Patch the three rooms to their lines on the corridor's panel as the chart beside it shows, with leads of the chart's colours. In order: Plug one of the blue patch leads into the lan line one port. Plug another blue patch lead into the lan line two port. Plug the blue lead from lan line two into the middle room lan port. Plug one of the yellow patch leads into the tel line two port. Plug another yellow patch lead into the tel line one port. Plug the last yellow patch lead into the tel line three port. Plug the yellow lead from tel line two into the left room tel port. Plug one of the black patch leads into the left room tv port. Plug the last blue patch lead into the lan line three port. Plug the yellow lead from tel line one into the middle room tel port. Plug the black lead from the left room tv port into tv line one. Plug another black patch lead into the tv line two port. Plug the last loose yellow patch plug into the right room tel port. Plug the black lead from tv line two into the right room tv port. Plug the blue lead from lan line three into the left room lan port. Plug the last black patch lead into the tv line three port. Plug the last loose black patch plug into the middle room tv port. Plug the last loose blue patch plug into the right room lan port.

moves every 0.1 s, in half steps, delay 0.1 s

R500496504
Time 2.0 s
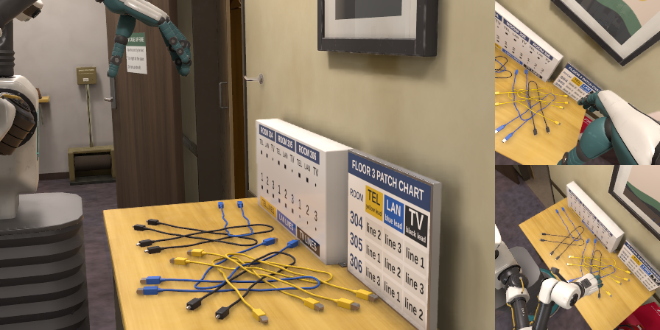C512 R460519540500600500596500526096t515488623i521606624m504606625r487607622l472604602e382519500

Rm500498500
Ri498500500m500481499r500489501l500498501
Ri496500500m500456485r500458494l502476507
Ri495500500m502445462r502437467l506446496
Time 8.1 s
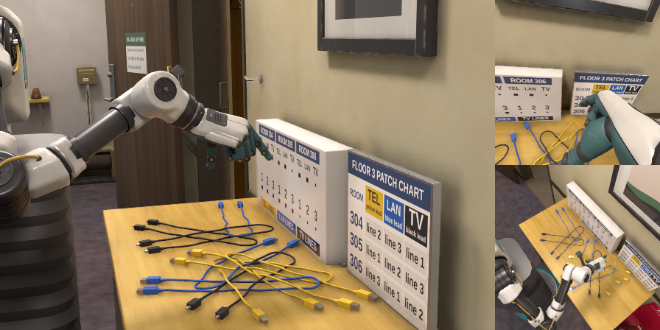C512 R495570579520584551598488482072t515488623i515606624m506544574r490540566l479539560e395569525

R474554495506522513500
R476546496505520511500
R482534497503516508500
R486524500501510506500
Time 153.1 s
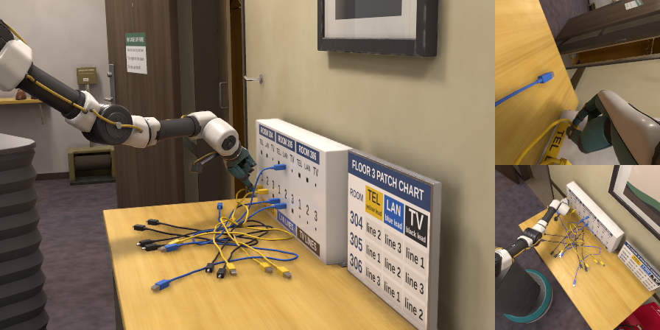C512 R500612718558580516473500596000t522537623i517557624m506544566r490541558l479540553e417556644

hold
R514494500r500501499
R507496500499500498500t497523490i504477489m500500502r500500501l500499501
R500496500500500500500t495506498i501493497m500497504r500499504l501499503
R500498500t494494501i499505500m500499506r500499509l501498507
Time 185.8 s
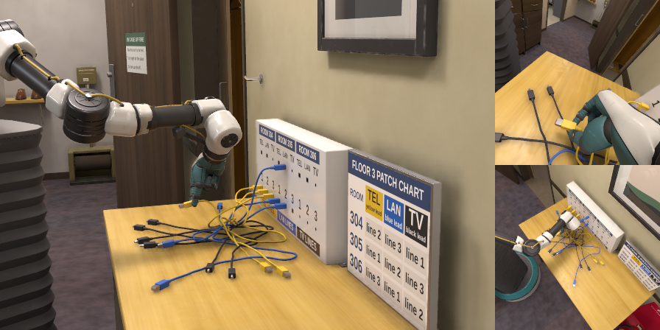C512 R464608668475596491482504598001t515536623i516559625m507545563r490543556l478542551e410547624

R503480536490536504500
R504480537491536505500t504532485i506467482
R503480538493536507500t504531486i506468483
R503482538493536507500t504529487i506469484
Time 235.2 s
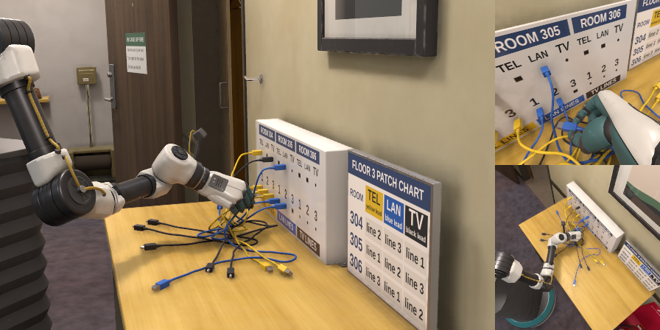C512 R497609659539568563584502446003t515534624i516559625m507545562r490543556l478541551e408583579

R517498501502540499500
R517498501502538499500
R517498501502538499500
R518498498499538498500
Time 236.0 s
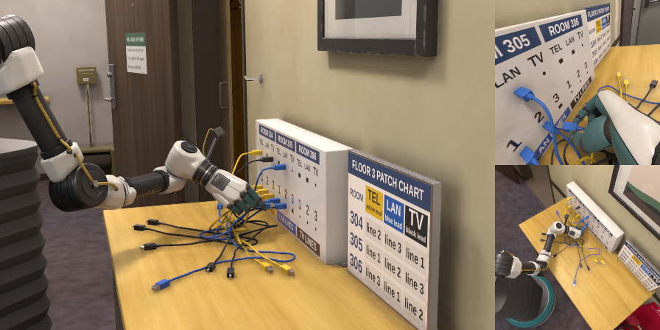C512 R507610657568566532541502409003t515534624i516559625m507545562r490543556l478541551e410583608

R521502485500528500500
R521504477499518498500
R520504471
R514502473500502500500
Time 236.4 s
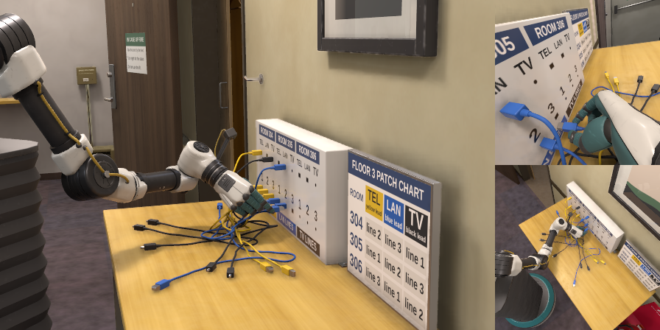C512 R511611653573566521526502403003t515534624i516559625m507545562r490543556l478541551e413580612

R507500484
hold
hold
hold
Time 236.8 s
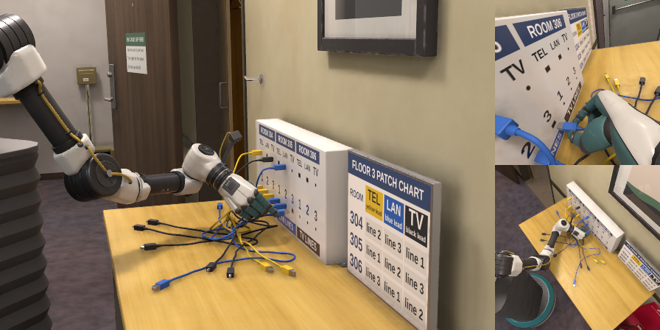C512 R514612650573566520525502403003t515534624i516559625m507545562r490543556l478541551e415580610

R502494503500506500500
R506494506500512500500
R506494506499510498500
R505496504
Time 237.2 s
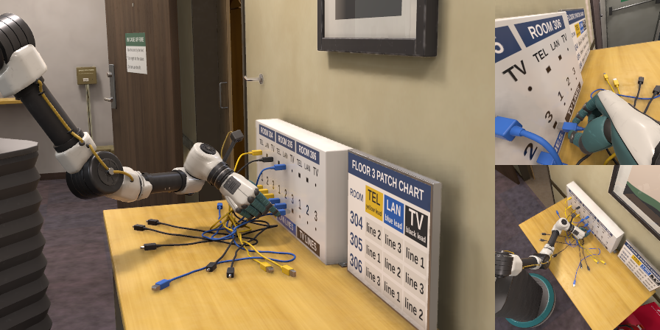C512 R514612650573566517521502402003t515534624i516559625m507545562r490543556l478541551e416579613

R506496501
R506496501
R506496501500502500500
R508494505
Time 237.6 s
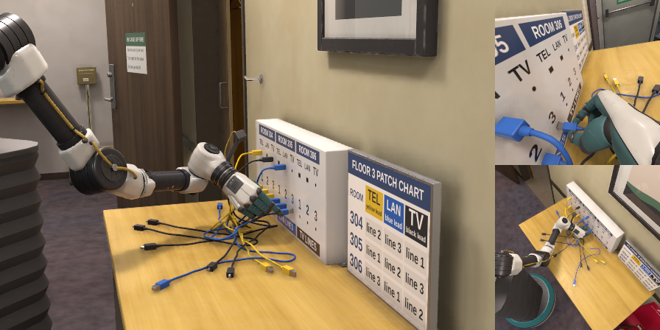C512 R516612651574565515519501402003t515534624i516559625m507545562r490543556l478541551e417577615

R507494507500504500500
R507494507502506499500t503515495i502484494
R507494507502506499500t504518494i503482493
R506496506500504500500t504521492i504479491
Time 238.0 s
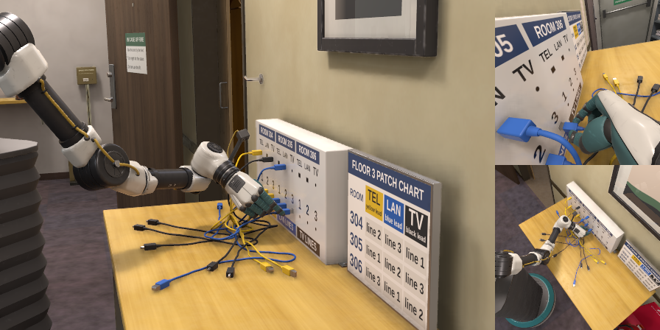C512 R517612652574565513516502401003t514534624i516559625m507545562r490543556l478541551e419576618

Rt504523491i504477490
Rt504525490i504474488
Rt504526489i503472486
hold
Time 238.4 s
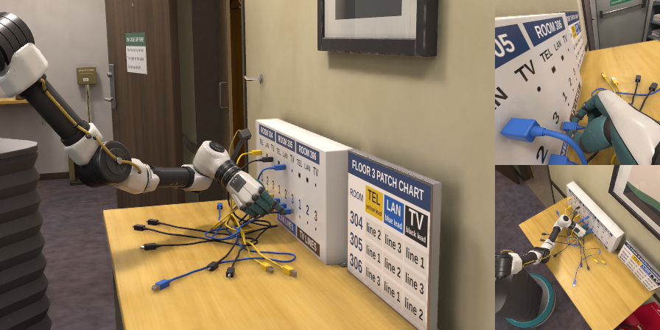C512 R518612652574566511514501401001t515535624i518559626m507545562r490543556l478541551e419575620

Rt505526489
R501496502t503514496i502485495
R498496501t501500500i501500500
Rt500498500i500502500
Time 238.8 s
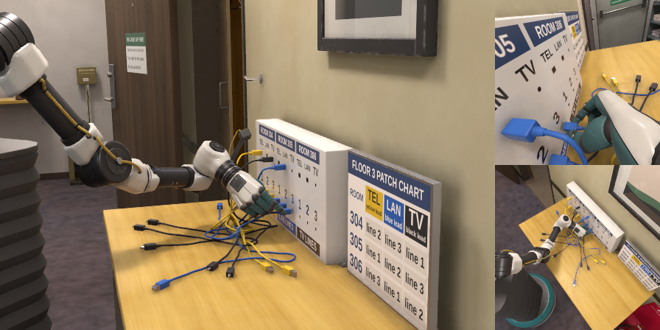C512 R518612652575566512514502401002t515535624i517559626m507545562r490543556l478541551e419575620

R497498499t500496500i500504500
R493500497499496498500
R487500494497494499500t500498500i500501500
R482498494i499500500m500499504r500498504l500500502
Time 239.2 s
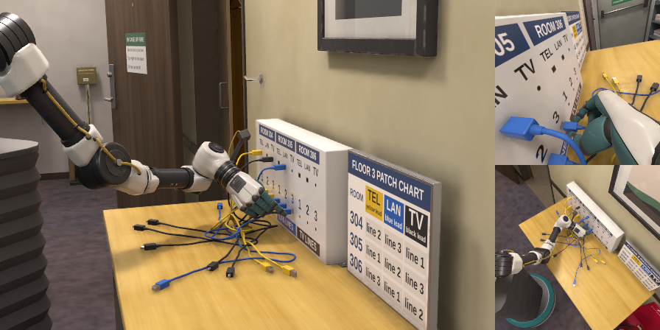C512 R517612652575565512516501401008t515531624i517563626m507545562r490543556l478541551e419575619

R480498494t500499500i499500500m500498507l500499503
R483498496500498500500m499499508r500498507l501498506
Rm499500506r500500504l500499504
Rm500500505r500500504l500500503
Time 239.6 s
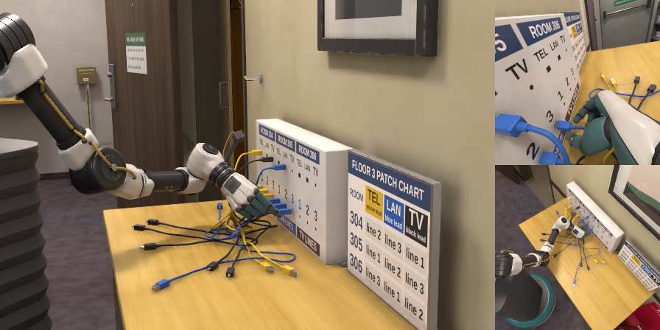C512 R514612651574566513518500402008t514530624i516563626m506543570r490541562l478540555e416578616

Rm500500502l500500502
Rm500500502r500500502
Rr500500502l501500502
hold
R497494499m500500501r500499501l501500501
Rl500499501
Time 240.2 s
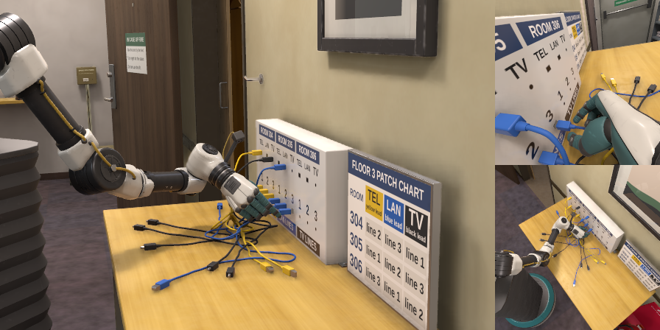C512 R514613651574566514518500402008t514530624i516563626m506543574r490541565l479540559e416578616

hold
hold
R499494498499500498500t501504501i500494500
R499492498
R500492500t500505500i500493500
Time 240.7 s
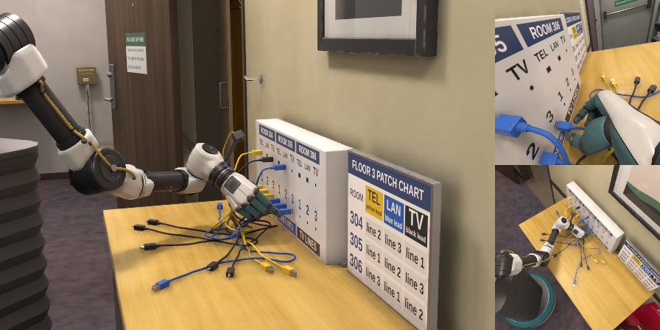C512 R515612651575565513518500402005t515532625i516561626m506543574r490540566l478539560e416578616

Rt500506500i501493500
R500496500t500506500i501493500
Rt501506498i501492497
R503498501t501511497i502488496m500500498r500500498l501501498
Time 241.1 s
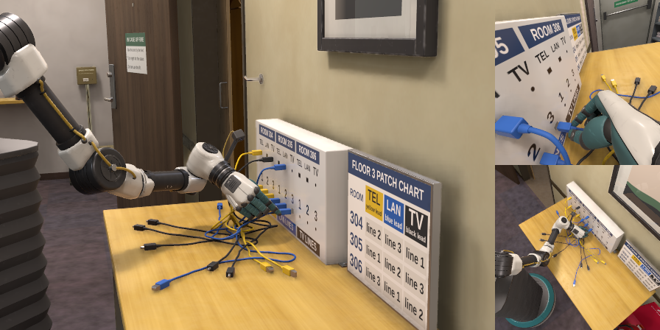C512 R515612651575565513518500402000t514536625i516555627m506543574r490540566l478539560e416578616

R507500503t501513496i502486496m500500497
R509498506t502514496i503486496m500500497r500500497l501500497
R514496510i503484495m500500497l500500498
R520494513t503515495i503482494r500501498l500500498
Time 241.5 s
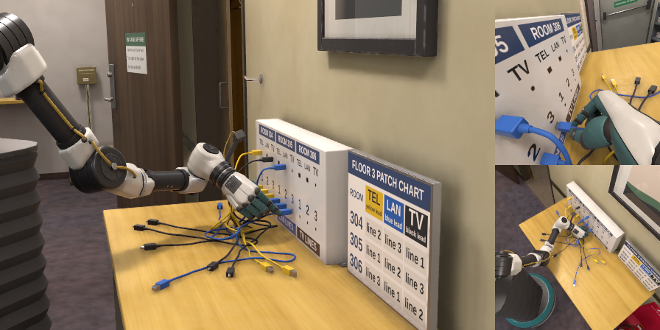C512 R515612651574566513517500401000t514538625i517555627m506543571r490540563l479539557e417577616

R524496516t502516494i502481493m500500498r500501498
R523496514t503517494i503481493
R519498512t504518494i504479492m500500499l500501499
R519498512t504519493i504478491m500500499r500501499
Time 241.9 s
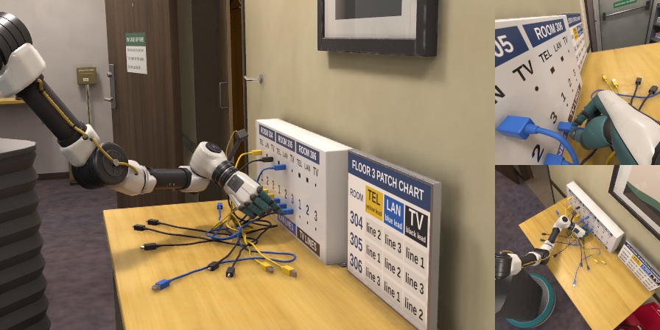C512 R516612651574566512516499401000t513539624i516555626m506543569r490541561l479540556e418576619

hold
Rt504521492i505475490m500500499r500500499l500500499
R519498512
Rt504522491i505473488m500501499r500500499
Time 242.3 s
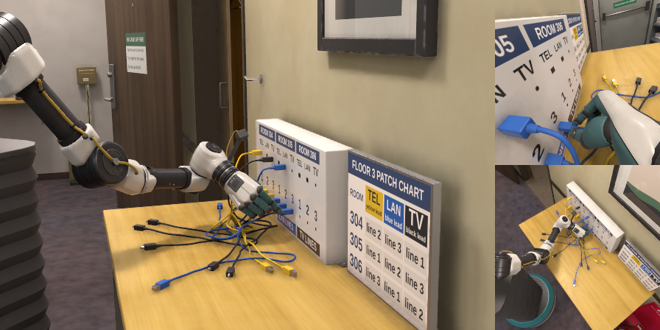C512 R516612651574566512516499401000t513540624i516556627m506544568r490541560l478540555e419575619

R514498508t504519492i504476490l501500500
R504496502499498498500t503506497i502490496m500500502r500500502l501500502
R500496500499500498500t502491500i500507499m500500505r500499505l501499504
R498496501t501486500i498513499m500499507l500499504
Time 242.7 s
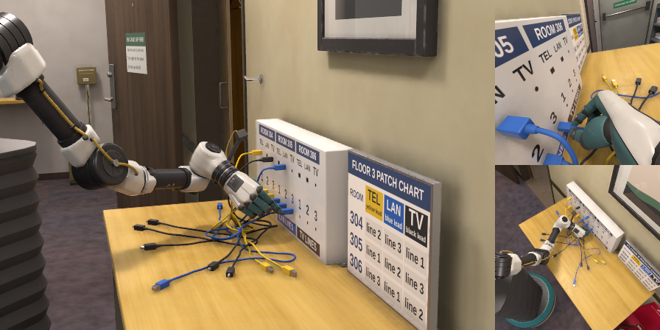C512 R516612651574566512516499401000t514537624i516556626m506544570r490541562l479540556e418576618

R493492500t501486501i498515499m500500502r500499503l500499503
R483486496t501490500i499511499m500500502r500500502
R469480491t501497500i500503500
R455476488500500500500i500499500
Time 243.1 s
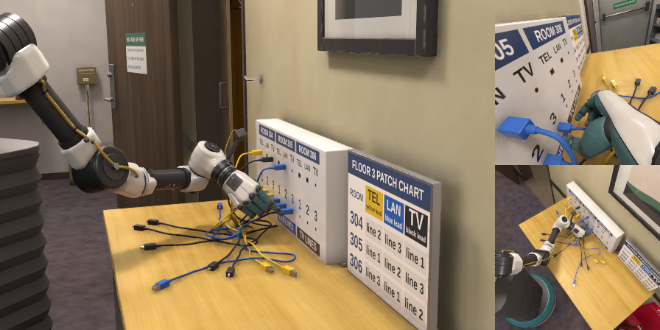C512 R515610651575565512516499401018t515524624i515570625m506544573r490540565l479539559e417577617

R438478484t500501500
R425476481
R433478483498498501500
R460480492499496503500
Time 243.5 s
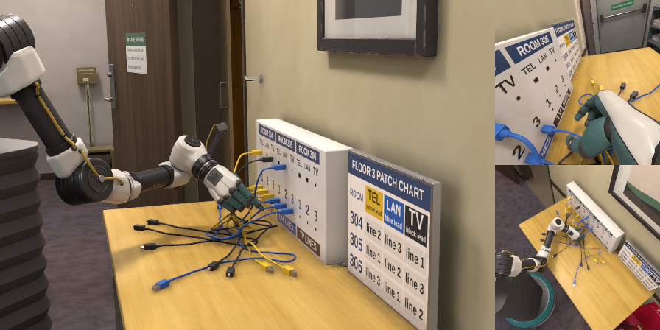C512 R502606647574566512517499401017t515525624i515569625m506544574r490540566l479539559e410582610

R486482497500490507500
R500486496496484512500
R507490489494478518500
R508490483494474520500
